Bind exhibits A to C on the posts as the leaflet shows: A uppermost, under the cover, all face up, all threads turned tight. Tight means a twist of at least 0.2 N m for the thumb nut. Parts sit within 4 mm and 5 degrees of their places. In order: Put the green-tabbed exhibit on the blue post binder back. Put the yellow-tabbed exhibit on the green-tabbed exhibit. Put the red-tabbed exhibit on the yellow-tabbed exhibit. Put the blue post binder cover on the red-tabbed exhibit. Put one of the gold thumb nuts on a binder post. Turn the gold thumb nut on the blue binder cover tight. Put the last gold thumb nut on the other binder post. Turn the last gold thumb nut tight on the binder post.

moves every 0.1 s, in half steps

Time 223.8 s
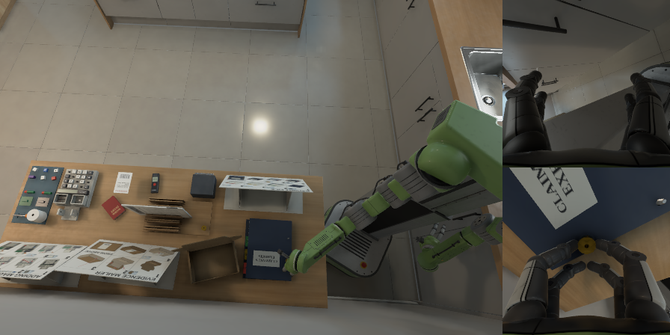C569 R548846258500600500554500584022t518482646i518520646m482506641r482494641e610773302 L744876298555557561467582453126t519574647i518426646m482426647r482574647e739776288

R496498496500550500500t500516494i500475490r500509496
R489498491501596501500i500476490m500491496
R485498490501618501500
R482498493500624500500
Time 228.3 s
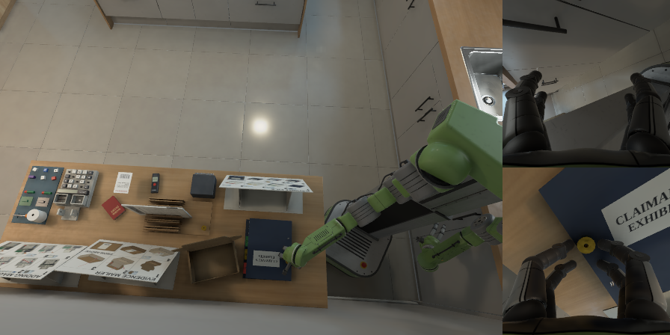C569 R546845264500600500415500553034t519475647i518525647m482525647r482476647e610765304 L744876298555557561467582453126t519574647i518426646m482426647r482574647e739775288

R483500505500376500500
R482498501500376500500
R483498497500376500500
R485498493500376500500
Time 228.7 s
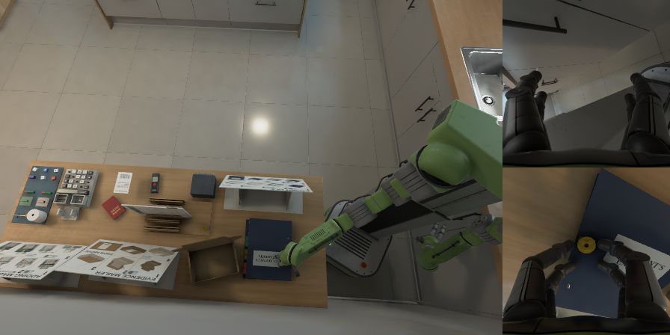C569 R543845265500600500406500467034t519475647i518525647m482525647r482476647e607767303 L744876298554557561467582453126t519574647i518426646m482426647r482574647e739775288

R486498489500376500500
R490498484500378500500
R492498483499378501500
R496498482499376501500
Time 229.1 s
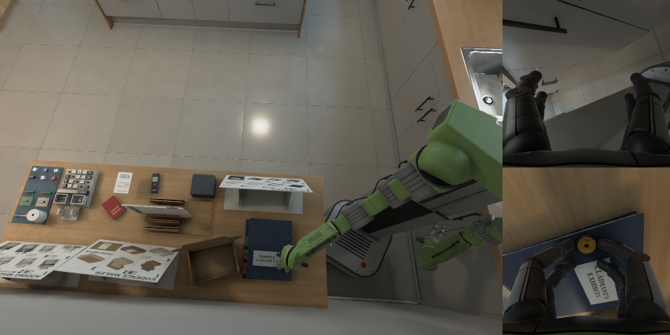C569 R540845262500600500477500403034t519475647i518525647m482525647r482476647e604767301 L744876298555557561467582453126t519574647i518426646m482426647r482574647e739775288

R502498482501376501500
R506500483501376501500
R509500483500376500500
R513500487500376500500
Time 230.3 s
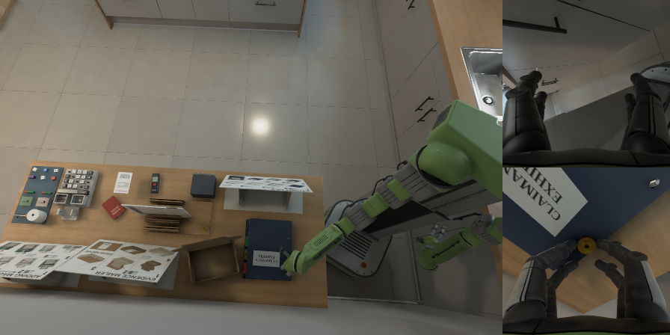C569 R547845257500600500571500570027t519479647i518522647m482522647r482479647e610773302 L744876298554557561467582453126t519574647i518426646m482426647r482574647e739775288

R504500504t500501500i500498500m500498500r500501500
Rt500506498i500490497m500491497r500509497
R500500500500500500500t500512495i500483493m500484493r500515493
Rt500514494i500479491m500482492r500518492
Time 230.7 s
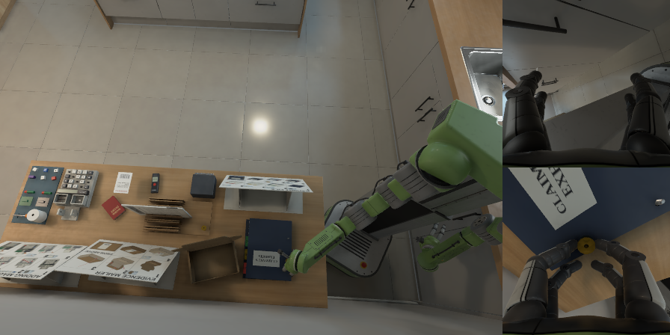C569 R547846258500600500554500584022t519482646i518519646m482512644r482488644e610774302 L744876298555557561467582453126t519574647i518426646m482426647r482574647e739775288

Rr500512495
R501498499500508500500t500515494i500478491m500492497r500509497
R496498496500550500500m500492497
R492498491500596500500
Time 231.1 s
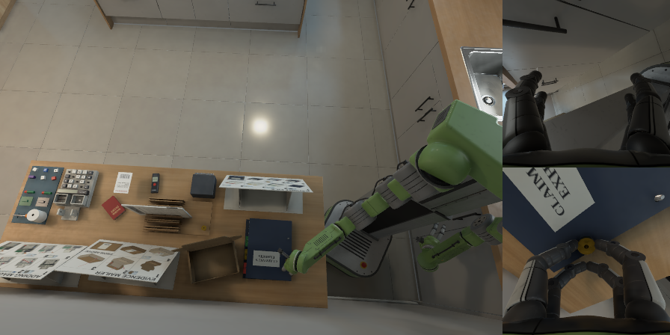C569 R547846258500600500559500581021t519482646i518519646m482506642r482494642e609773302 L744876298555557561467582453126t519574647i518426646m482426647r482574647e739775288

R486498491500620500500t499516494i500477491m500490496r500509496
R485498493500624500500
R483498497499624501500
R483498500499624501500t500515494
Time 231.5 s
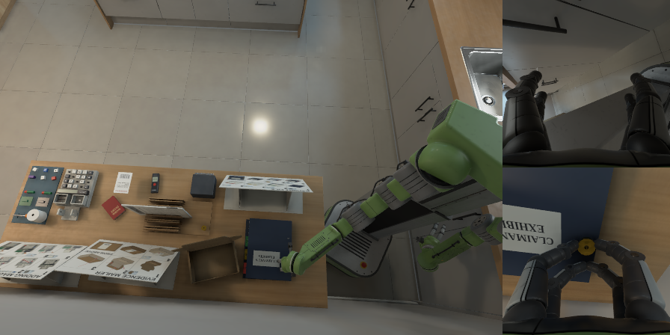C569 R544846257500600500600500498020t518483646i518519646m482506642r482494642e606771300 L744876298555557561467582453126t519574647i518426646m482426647r482574647e739775288

R484498504500624500500t500514494i500478491m500492496r500508496
R484498507500624500500t500514495i500479492m500493497r500507497
R487498510500624500500t500513495i500480492
R490498513500624500500m500494497r500506497
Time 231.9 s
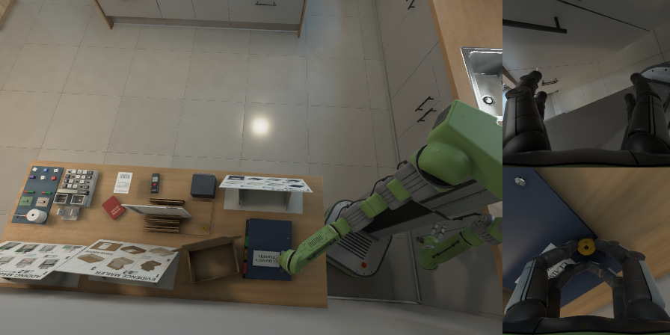C569 R541846258500600500569500428020t518483646i518519646m482506642r482494642e604769299 L744876298555557561467582453126t519574647i518426646m482426647r482574647e739775288

R493498515500624500500i500481492
R497498517499624501500t500512495i500482493m500495498r500505498
R501498518499624501500e508500511
R504498518500624500500e510502510
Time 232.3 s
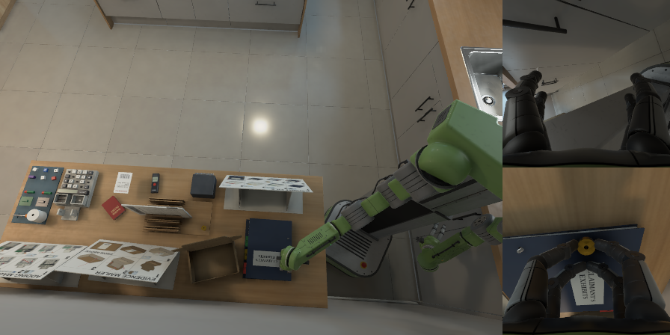C569 R540846262500600500476500403020t518482646i518519646m482506643r482494642e605768301 L744876298554557561467582453126t519574647i518426646m482426647r482574647e739775288

R508498517500624500500
R511498514500624500500
R514500511500624500500
R517500509500624500500
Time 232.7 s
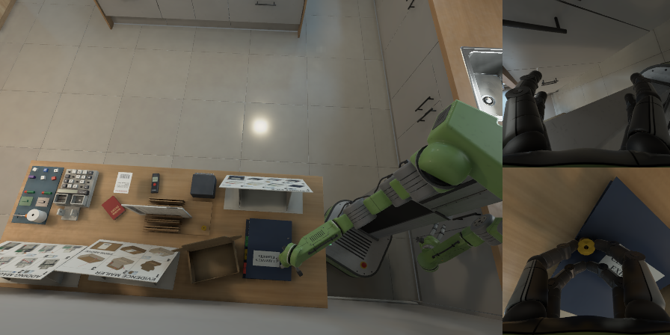C569 R542846264500600500409500458020t518482646i518519646m482506643r482494642e607767303 L744876298554557561467582453126t519574647i518426646m482426647r482574647e739775288

R518498504500624500500
R520498500500624500500
R518500496500624500500
R518500493500624500500
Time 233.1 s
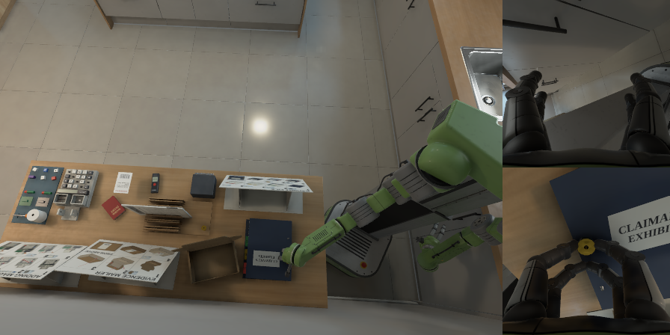C569 R546846264500600500411500545020t518482646i518519646m482506643r482494642e610765304 L744876298555557561467582453126t519574647i518426646m482426647r482574647e739775288

R516498490499624499500
R513500487499624499500t500513495i499481493m500494497r500506497
R509500486500624500500e499494493
R507498485500614500500e496496493
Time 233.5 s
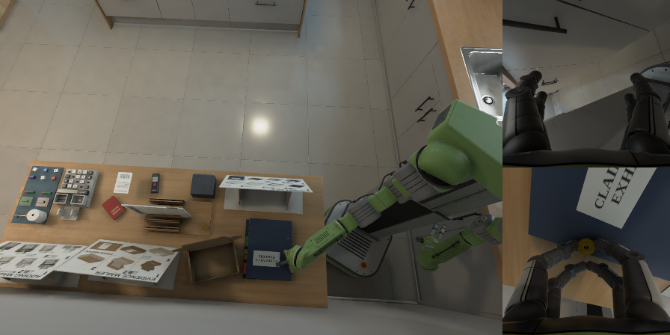C569 R548846261500600500479500598020t518482646i518518646m482506642r482494642e610763303 L744876298555557561467582453126t519574647i518426646m482426647r482574647e739775288

R504498490500574500500i499482493
Rt500510497i499486495m500496498r500504498
Rt500503499i500495498m500499499r500501499
Rt500499500i500501500m500501500r500499500
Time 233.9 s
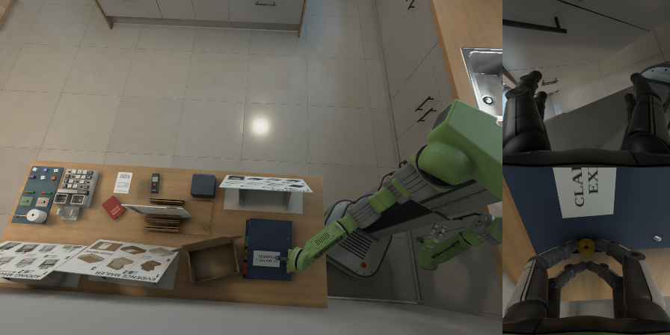C569 R548846260500600500512500599023t518481647i518520647m482507643r482493642e609762302 L744876298555557561467582453126t519574647i518426646m482426647r482574647e739775288

R503500500500500500500t500499500i500501500m500501500r500499500
Rt500498500i500501500m500502500r500498500
Rt500498500i500502500m500502500r500498500
Rt500494499i500505499m500508501r500492501
R500498500t500495500i500505500m500513503r500488503
Rt500498500i500503500m500513503r500488503
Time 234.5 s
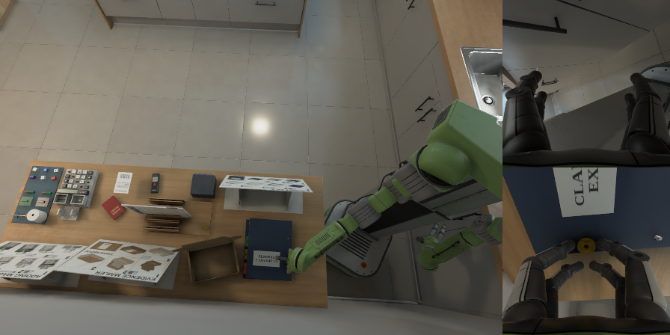C569 R548846260500600500512500599033t518475646i518525646m482514644r482486644e610763302 L744876298554557561467582453126t519574647i518426646m482426647r482574647e739775288

Ri500500501m500509502r500491502
R501500501500492500500i500499500m500505501r500494501
R500498508500450500500m500503501r500496501
R498498516500406500500
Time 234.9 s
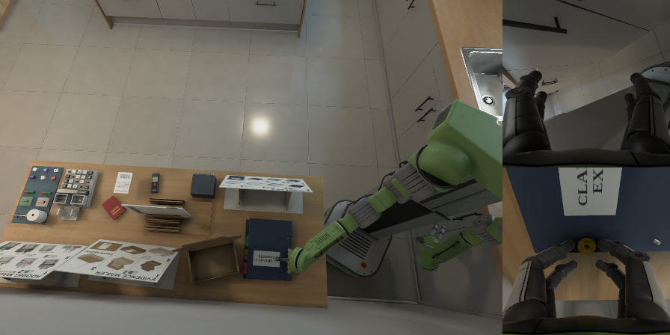C569 R548846260500600500498500600033t518476646i518525647m482523646r482476646e610763302 L744876298555557561467582453126t519574647i518426646m482426647r482574647e739775288

R497498517500382500500
R494500517500376500500
R489498514500376500500m500501500
R486498511500376500500
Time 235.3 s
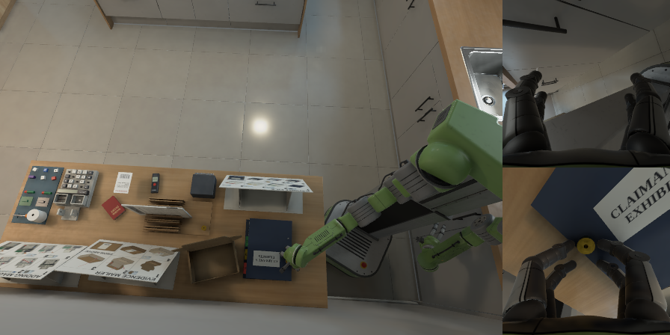C569 R547846264500600500422500563033t518476646i518524647m482524646r482476646e610765304 L744876298554557561467582453126t519574647i518426646m482426647r482574647e739775288

R486498508500376500500
R484498504500376500500
R483498500500376500500
R483500497500376500500
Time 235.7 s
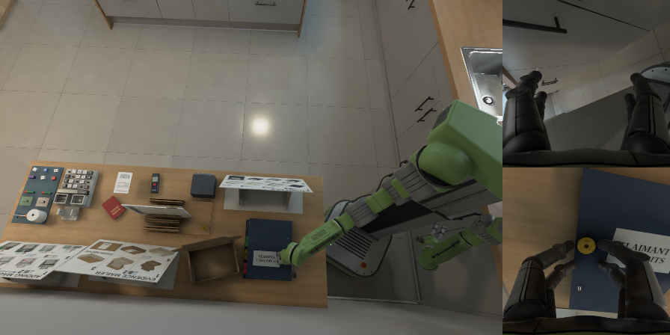C569 R543845265500600500402500478033t518476646i518524647m482525646r482476646e608766303 L744876298554557561467582453126t519574647i518426646m482426647r482574647e739775288

R485498493500376500500e487512493 Le500498500
R486498489499376501500
R489498486499376501500
R493498484500378500500
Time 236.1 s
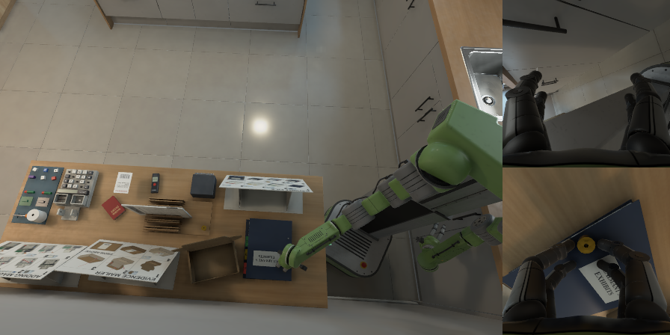C569 R540845263500600499457499410033t518476646i518524647m482525646r482475646e605768302 L744876298555557561467582453126t519574647i518426646m482426647r482574647e738775287

R497498483500378500500
R502498482500376500500
R506498483501376501500
R509498483500376503500
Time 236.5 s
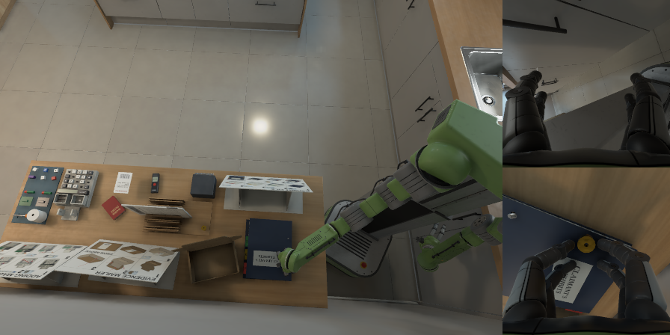C569 R540845259500600500543500410033t518476646i518524647m482525646r482475646e604769300 L744876298555557561467582453126t519574647i518426646m482426647r482574647e738775287

R513500487500376500500
R516500490500376500500
R518500493500378500500
R518500496500376500500
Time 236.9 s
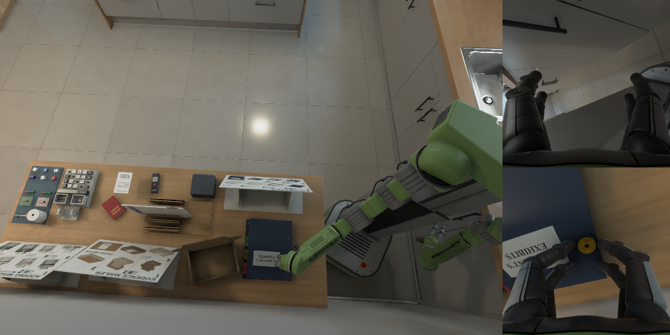C569 R542845257500600500594500467033t518476646i518524647m482525646r482475646e606770300 L744876298555557561467582453126t519574647i518426646m482426647r482574647e738775287

R518500502500376500500
R520500506500376500500t500502500i500497500m500498500r500502500
R520500509500376500500t500505500i500495500m500495500r500504500
R515500510500386500500
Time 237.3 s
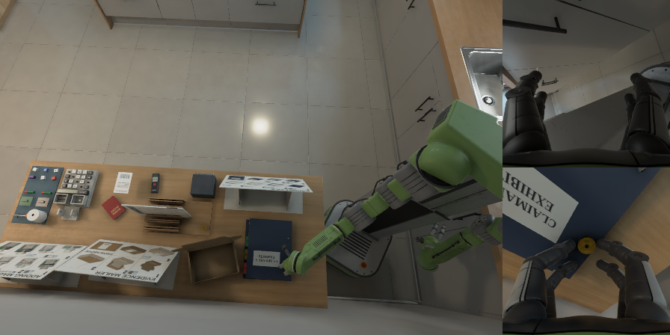C569 R546845257500600500585500553030t518477646i518523646m482524646r482476646e609772301 L744876298555557561467582453126t519574647i518426646m482426647r482574647e738775287

R510500507500428500500t500505500i500495500m500495500r500504500
R503498503500472500500t500504500i500495500m500495500r500504500
Ri500499500r500504500
Rt500503499i500495498m500497499r500503499
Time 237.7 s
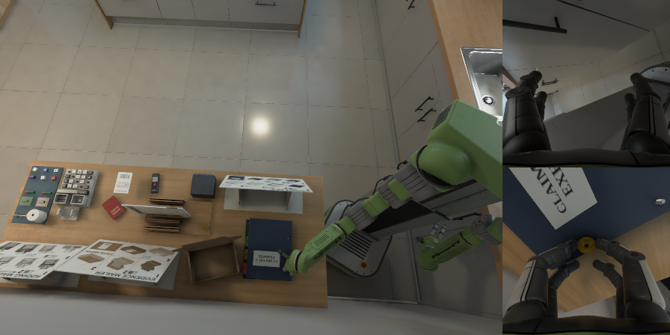C569 R548845258500600500554500584022t518482647i518520647m482517646r482482646e610773302 L744876298554557561467582453126t519574647i518426646m482426647r482574647e738775287

R500500500500508500500t500508497i500486495m500489496r500510496
R496500496500550500500t500514494i500477491m500482492r500518492
R489498491500596500500t500516493i500476489m500482491r500518492
R485498490500618500500t500517493i500475490m500487494r500513495
